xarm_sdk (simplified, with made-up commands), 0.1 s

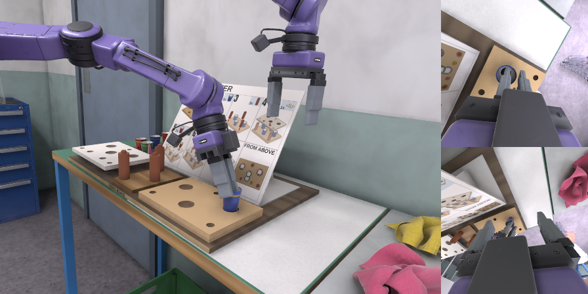R 651 -271 233, 0 0 -100, 0 -100 0, 94. L 531 -237 76, 12 -40 -91, -86 -50 11, 19. Base. Camera 203 -682 307, 54 80 -25, 83 -55 6
right.set_servo_cartesian([650.9, -271.0, 233.5, -180.0, 0.0, 0.0])
right.set_gripper_position(850)
left.set_servo_cartesian([530.6, -237.0, 76.2, 173.4, -23.8, -56.9])
left.set_gripper_position(172)
base.move(0.0, 0.0, 0.0)

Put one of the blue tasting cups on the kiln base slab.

right.set_servo_cartesian([651.1, -271.0, 233.3, -180.0, 0.0, 0.0])
left.set_servo_cartesian([530.6, -236.5, 75.8, 173.3, -23.7, -56.8])
left.set_gripper_position(255)
